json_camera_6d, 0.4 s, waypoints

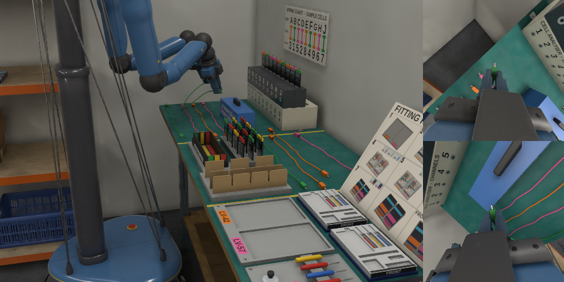R 26 -220 1997, 27 80 53, -39 60 -70, 12. L -20 -288 2206, 39 76 51, 75 6 -66, 12. Base. Camera 622, -1 -94 -35
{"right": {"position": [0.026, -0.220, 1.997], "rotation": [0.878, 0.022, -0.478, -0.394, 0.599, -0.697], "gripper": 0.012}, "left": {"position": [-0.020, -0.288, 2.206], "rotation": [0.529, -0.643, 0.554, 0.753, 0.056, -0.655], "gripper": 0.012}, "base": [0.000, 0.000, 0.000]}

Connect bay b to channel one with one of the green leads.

{"right": {"position": [0.089, -0.282, 2.107], "rotation": [0.989, -0.092, -0.119, -0.018, 0.717, -0.697], "gripper": 0.000}, "left": {"position": [0.078, -0.287, 2.242], "rotation": [0.767, -0.562, 0.308, 0.414, 0.067, -0.908], "gripper": 0.000}, "base": [0.000, 0.000, 0.000]}
